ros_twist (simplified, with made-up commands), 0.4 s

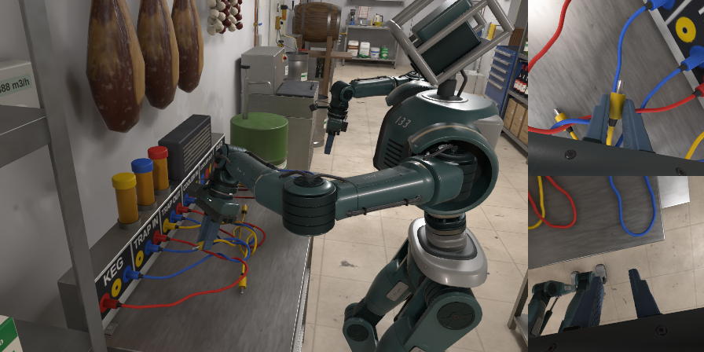R 290 -376 140, 14 1 -99, 0 -100 -1, 32. L 544 236 104, 25 27 -93, 73 -69 0, 16. Base. Camera 273 1003 647, 16 -90 -42, -98 -19 3

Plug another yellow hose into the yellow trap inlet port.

right_twist: {linear: {x: 0.000, y: 0.000, z: 0.000}, angular: {x: 0.00, y: 0.00, z: 0.00}}
right_gripper: {position: 0.032}
left_twist: {linear: {x: 0.044, y: 0.033, z: -0.002}, angular: {x: 0.01, y: 0.00, z: -0.71}}
left_gripper: {position: 0.000}
cmd_vel: {linear: {x: 0.000, y: 0.000}, angular: {z: 0.000}}
